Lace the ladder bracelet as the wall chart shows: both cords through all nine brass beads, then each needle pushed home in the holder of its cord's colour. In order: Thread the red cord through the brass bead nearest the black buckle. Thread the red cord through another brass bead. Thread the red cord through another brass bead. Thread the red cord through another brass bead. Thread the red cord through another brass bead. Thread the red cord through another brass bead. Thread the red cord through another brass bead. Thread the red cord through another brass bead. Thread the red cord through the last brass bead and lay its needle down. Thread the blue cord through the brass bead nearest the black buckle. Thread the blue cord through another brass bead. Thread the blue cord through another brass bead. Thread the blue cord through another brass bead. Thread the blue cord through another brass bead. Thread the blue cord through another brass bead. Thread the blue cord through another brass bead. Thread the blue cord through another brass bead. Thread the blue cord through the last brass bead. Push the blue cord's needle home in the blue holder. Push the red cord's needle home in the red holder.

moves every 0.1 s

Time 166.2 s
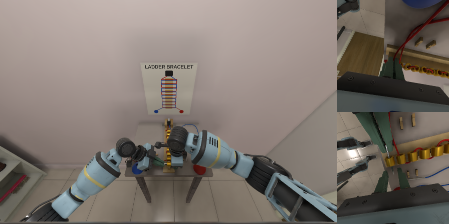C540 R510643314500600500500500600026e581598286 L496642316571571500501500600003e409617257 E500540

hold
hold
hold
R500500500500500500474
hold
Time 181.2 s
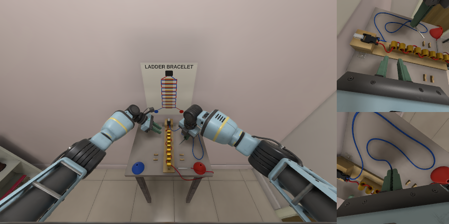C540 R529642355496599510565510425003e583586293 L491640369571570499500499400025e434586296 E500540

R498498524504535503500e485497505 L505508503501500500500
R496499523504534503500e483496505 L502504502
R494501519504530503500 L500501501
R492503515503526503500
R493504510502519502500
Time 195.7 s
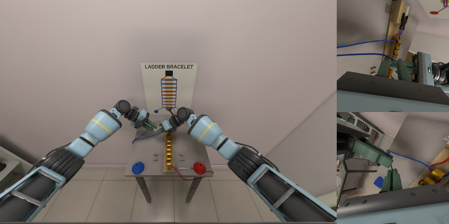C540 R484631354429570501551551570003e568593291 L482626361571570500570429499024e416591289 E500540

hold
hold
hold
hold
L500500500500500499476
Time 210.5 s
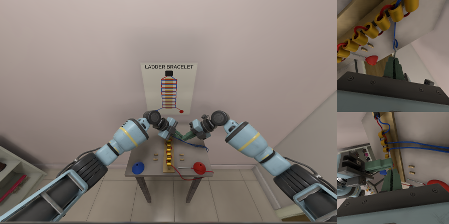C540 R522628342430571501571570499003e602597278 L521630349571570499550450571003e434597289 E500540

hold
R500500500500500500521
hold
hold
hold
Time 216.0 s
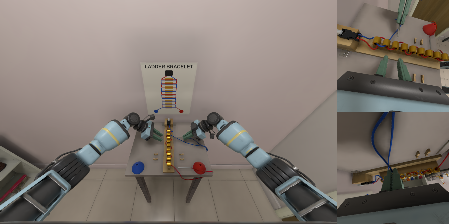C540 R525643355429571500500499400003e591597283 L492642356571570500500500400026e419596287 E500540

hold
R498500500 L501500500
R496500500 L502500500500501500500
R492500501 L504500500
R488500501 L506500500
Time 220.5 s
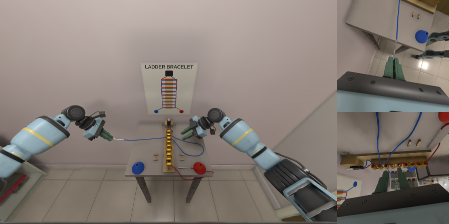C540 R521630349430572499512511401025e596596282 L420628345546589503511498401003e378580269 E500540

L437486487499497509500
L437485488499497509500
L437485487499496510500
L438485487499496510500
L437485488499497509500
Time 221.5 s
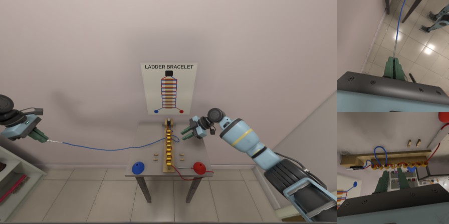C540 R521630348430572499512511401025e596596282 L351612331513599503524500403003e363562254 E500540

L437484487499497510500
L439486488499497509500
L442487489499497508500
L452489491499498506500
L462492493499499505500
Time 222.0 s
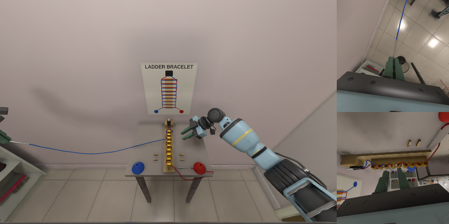C540 R521630348430572499512511401025e596596282 L321605325500600502529501404003e365557260 E500540

L474495496
L485497499
L493499501
hold
hold
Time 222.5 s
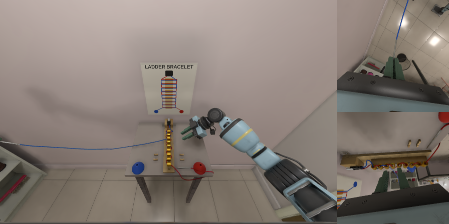C540 R521630348430572499512511401025e596596281 L315603324498600501529502404003e368553266 E500540

hold
L507501500500498500500
L517503500499497499500
L529504499498495498500
L541506499497492496500
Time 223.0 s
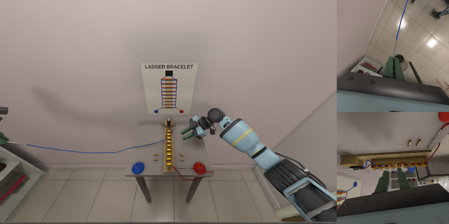C540 R521630348430572499512511401025e596596282 L324605324499600499535499406003e365557260 E500540

L553508499496490496500e491506477
L562509499496488495500
L566509499495487494500
L567510499495487494500
L567509499495488495500
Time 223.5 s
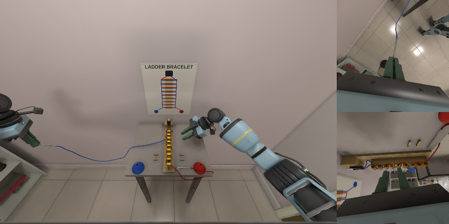C540 R521630349430572499512511401025e596596282 L357610323508599491554488417003e361561251 E500540

L566509500495488495500
L567509500495487494500
L566509500495487494500e505509509
L567509501495487495500
L566509501495488495500
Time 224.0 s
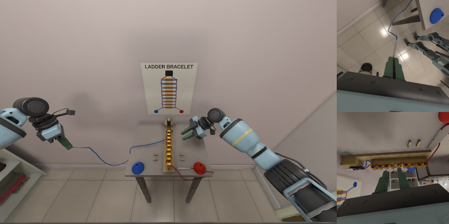C540 R521630348430572499513511401025e596596281 L393614322520597485570476433003e364566254 E500540

L566509500495488495500
R499500500 L566509500496487495500
R494499499502498500500 L566508502496487494500
R489498497505495500500 L565508504495486492500
R482497495508492501500 L565508508495484490500
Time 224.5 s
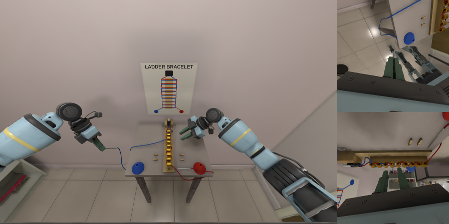C540 R518629348430572499517516403025e595596282 L429619323535592483581462455003e372576264 E500540

R475495494510490501500 L566507512495482488500e521519517
R470494493511489500500 L565506516496481485500
R468493492513488500500 L565505519496479483500
R467494491514487500500 L561506520496480484500
R468494492514487500500 L557506519497481485500
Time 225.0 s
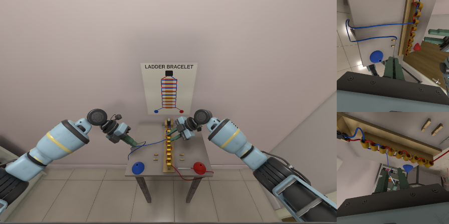C540 R501626343430571500538538416025e589597284 L464622332563578493577437488003e385588272 E500540

R469496493512488500500 L550506516498485488500
R471498494510489501500 L541507512499490492500
R475503495508492501500 L530507508500495496500
R479508497505496500500 L520507504500498499500
R482511498502498500500 L511505502
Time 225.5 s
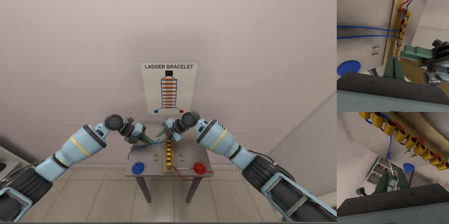C540 R487627341429571500550550429025e580598286 L482626337571571500571429499003e396596275 E500540

R486512499 L505503501
R491510500
R495506500 L501500500
R498502500
hold
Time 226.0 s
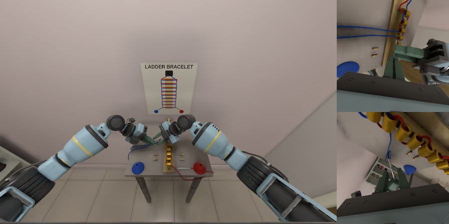C540 R483631341429571500550550429025e576599286 L482626337571571500571429499003e397596275 E500540

hold
hold
R500500501500500500475
hold
hold
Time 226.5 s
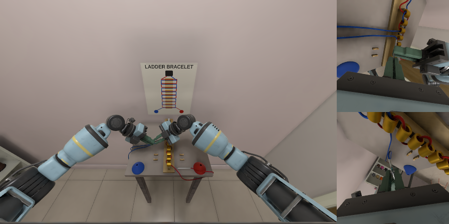C540 R483631341429571500550550429004e576599286 L482626337571571500571429499003e397596275 E500540

hold
hold
hold
R500500500
hold
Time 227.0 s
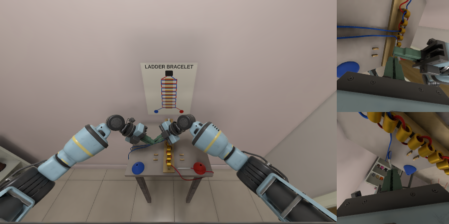C540 R483631341429571500550550429003e576599286 L482626337571571500571429499003e397596275 E500540

hold
L500500500500500499521
hold
hold
hold
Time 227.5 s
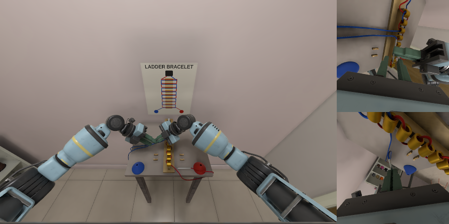C540 R483631341429571500550550429003e576599286 L482626337571570500570429499024e397596275 E500540

hold
L497497500
R500500501501499499500 L493493501
R500499501509492499500 L492492506
R500500500519482499500e504494503 L494494513
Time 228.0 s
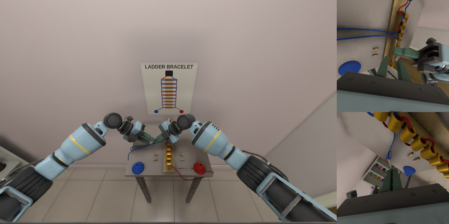C540 R483631341430571501556556439003e576599286 L480624339571570500570429499024e396595275 E500540

R501501500528472500500 L497496518
R501500500533466500500 L499498520
R500501500536464500500 L501502518
R500499500537464500500 L502502515
R500500500536464500500 L504504509
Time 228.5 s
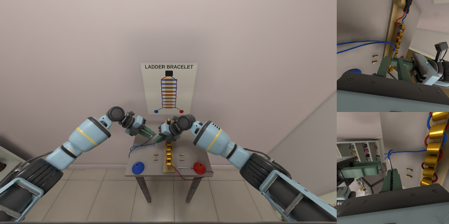C540 R484631341429571501569568524003e578597287 L480624348571570500570429499024e401593281 E500540

R500500500534466500500 L506505503
R500500500528472500500 L505505501
R500500500520480500500 L504505500
R500500500511489500500
hold
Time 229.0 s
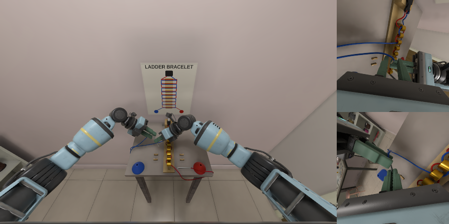C540 R484631341429570501550550571003e579596288 L482626348571570500570429499024e404594282 E500540

hold
L500500500
hold
hold
L501500500500500500476
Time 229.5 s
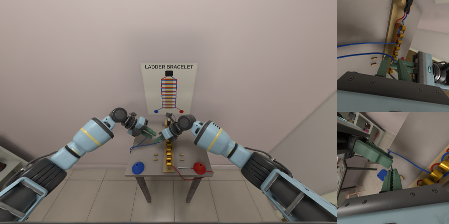C540 R484631341429570501550550571003e579596288 L482626348571570500570429499024e404594282 E500540

hold
L500500500
hold
hold
hold
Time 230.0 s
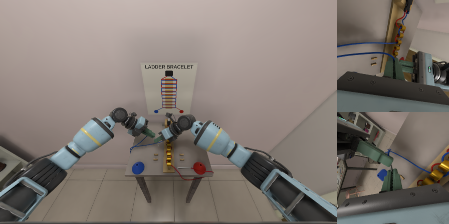C540 R484631341429570501550550570003e579596288 L482626348571570500570429499003e404594282 E500540

R500500500500500500523
hold
hold
hold
hold
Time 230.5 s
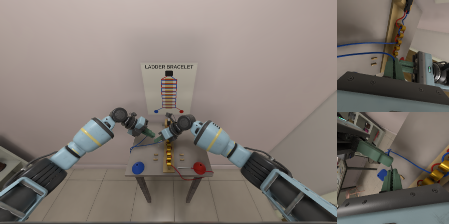C540 R484631341429570501550550570006e579596288 L482626348571570500570429499003e404594282 E500540

hold
hold
hold
hold
R502498500
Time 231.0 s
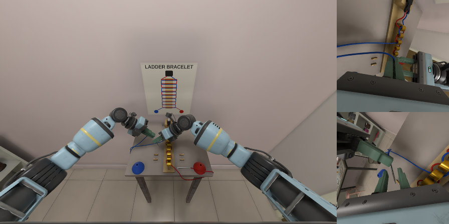C540 R484631341429570501550550570026e579596288 L482626348571570500570429499003e404594282 E500540

R505496500 L500500500499499500500
R511494501502498500500 L500502500496495500500
R517493503505494500500 L499503500492492500500
R524495506510490499500e518493500 L498505500487487500500e498499500
R529497508514486500500e520493499 L498507501482483500500
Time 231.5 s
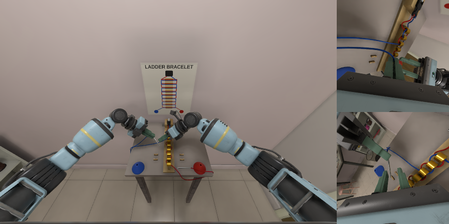C540 R493628343429571501542541581026e584594288 L482628348571570500569430521003e403594281 E500540

R532503509517483500500 L497508501479479500500
R531508509518481500500 L496509501477477500500
R528513508517482500500 L496510501476476500500
R523516507515485500500 L497511501476477500500
R518520505513488500500 L499512501476477500500
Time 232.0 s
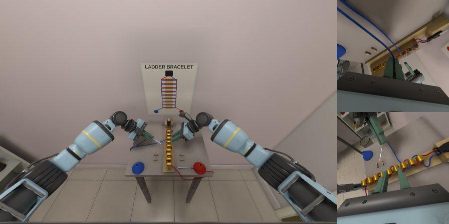C540 R507634347429570500514514598026e592594285 L480633349571570499548452574003e404595281 E500540

R514521504510490500500 L500513501476476500500
R511520503508492499500 L500513501476476501500
R508515502507493499500 L500513502477477501500
R506510501505495500500 L501512502480479500500
R504507501 L501511501483482500500
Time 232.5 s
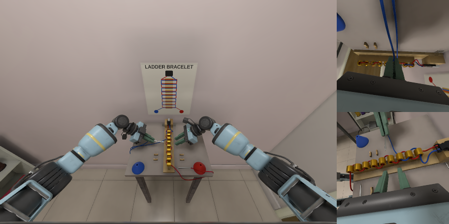C540 R513643348429570500501501600026e592596283 L480640350571570500511490599003e407597280 E500540

R501503500501499500500 L500507500488487500500
L500504500492492500500
L500502500
L500501501499499500500
hold
hold
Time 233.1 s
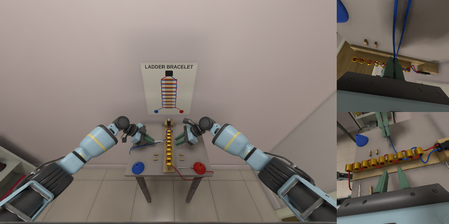C540 R512643348429570500500501600026e592596283 L480642350571570500500500600003e408598280 E500540

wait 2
R499500500 L502500499
R498500500 L504499499e500498502
R496500500 L508499500e502498503
R495500501 L512499500e505499504
R495501500 L516501499
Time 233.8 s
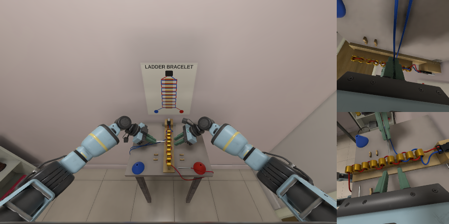C540 R511643348429570500500501600026e591596284 L484642350571570500500500600003e409598281 E500540

R496500500 L517499500
L518499500
L518500500
L518501500
L516500500
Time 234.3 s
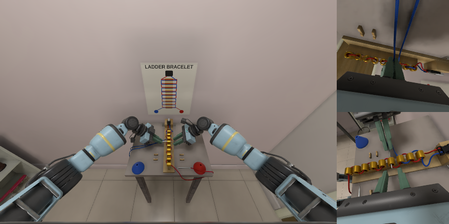C540 R510643348429570500500501600026e590597284 L493642349571570500500500600003e414598283 E500540

L512500500
L508500500
L504500500
hold
hold
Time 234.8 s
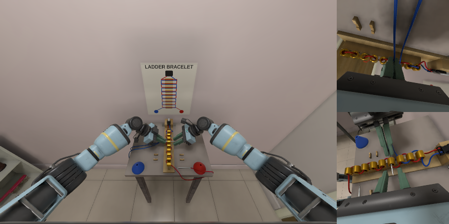C540 R510643348429570500500501600026e590597284 L497642350571570500500500600003e417599284 E500540

hold
R500500500500500500474
hold
hold
hold
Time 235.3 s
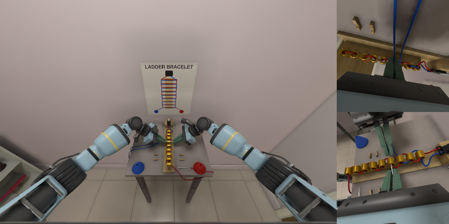C540 R510643348429570500500501600004e590597284 L497642349571570500500500600003e417599284 E500540

hold
hold
L500500500500500500523
hold
hold
hold
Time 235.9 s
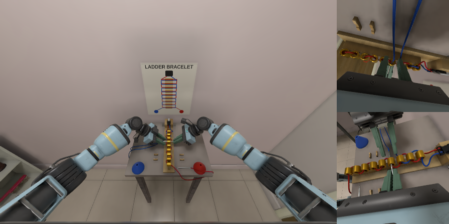C540 R510643348429570500500501600003e590597284 L497642350571570500500500600026e417599284 E500540

R501500500 L500499500
R505500500 L498497500
R512500500 L496494500
R522500500500501500500 L494489499500501500500
R532499499500501499500 L491485498501502500500
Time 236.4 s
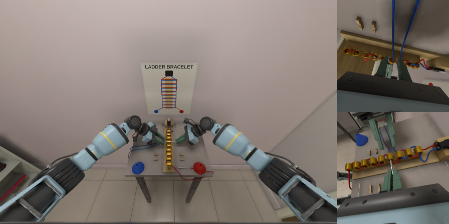C540 R515643348429571500501501600003e594597282 L496639349571570499501500600026e415598284 E500540

R542497498500501498500e528493491 L486483495503503500500
R549495496499502496500e533490488 L482483492504504500500
R554492494499504495500e536488485 L481485490505506500500
R557490492499505494500 L482487489506507500500
R559490491498505492500 L487491491505506500500
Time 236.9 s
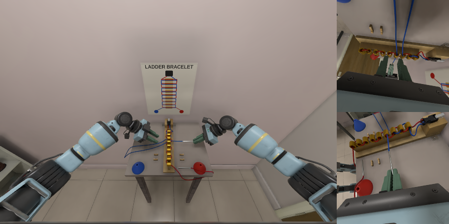C540 R542640346435576504507501600003e612591275 L486630345571571499510491599026e405596281 E500540

R559490491498505492500 L491494494503504500500
R561488492498506492500 L495497497502502500500
R561488491498506492500 L498499499
R560488490498505492500
R560488491498505492500e524477482
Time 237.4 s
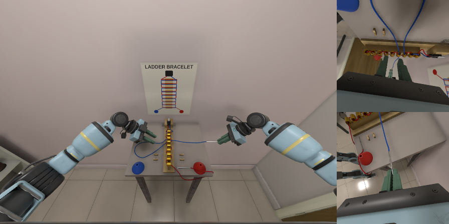C540 R575634341448585507518503598003e628582264 L484629344571571499513488598026e402596279 E500540

R560489491498505491500
R561488491498506491500
R561489490498506492500
R561488490499505492500
R560488490499505492500
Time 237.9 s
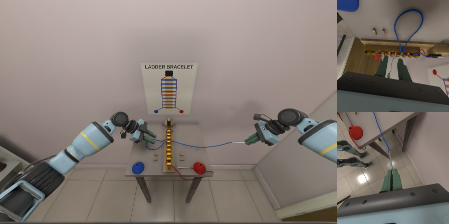C540 R609627336463592509528502596003e638571254 L484629344571571499513488598026e402596280 E500540

R560488491498506492500
R561488491498506491500
R560488491498505491500
R561488490498506492500
R560488490499506492500
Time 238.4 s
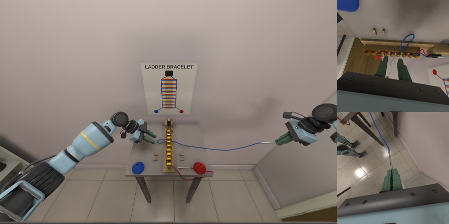C540 R642621330478597509539500592003e641564250 L484629344571571499513488598026e402596280 E500540

R560488490499505491500e503489500
R559488490498505492500e500490505
R555489492499505493500
R549491493499504494500
R540494495499503496500
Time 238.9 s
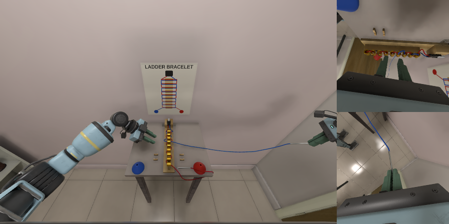C540 R673615325492599508547497588003e641560253 L484629344571571499513488598026e402596280 E500540

R529495497499502497500
R518497499
R510499500
hold
hold
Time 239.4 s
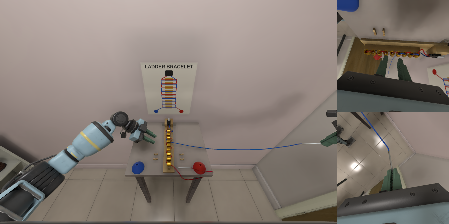C540 R682613324495600507548496588003e639559259 L484629344571571499513488598026e402596279 E500540

hold
R500500500
hold
R497500500
R491500500500501501500
